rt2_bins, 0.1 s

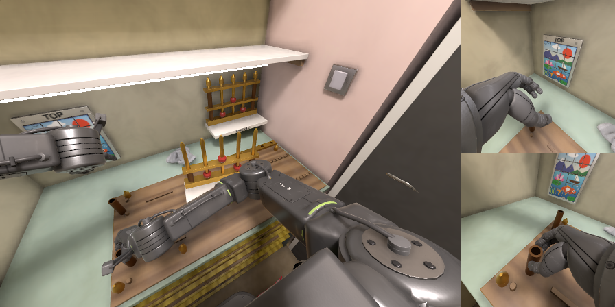R 387 171 83, -13 48 -87, 97 26 0, 19, tips 13 24 104, 20 56 105, 5 55 105, -8 34 53, -18 33 48. L 583 142 283, 55 -27 -79, -44 -90 0, 43, tips 13 -11 105, 20 -67 106, 5 -67 105, -8 -34 55, -18 -33 50. Base. Camera 129 -38 591, 66 -34 -67, -46 -89 0

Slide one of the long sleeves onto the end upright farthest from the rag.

0 129 119 136 128 128 128 243 128 128 128 128 128 128 128 128 128 128 128 127 128 128 128 128 128 128 128 128 128 117 128 128 128 128 128 128 128 128 128 128 128 128 128 128 128 128 128 128
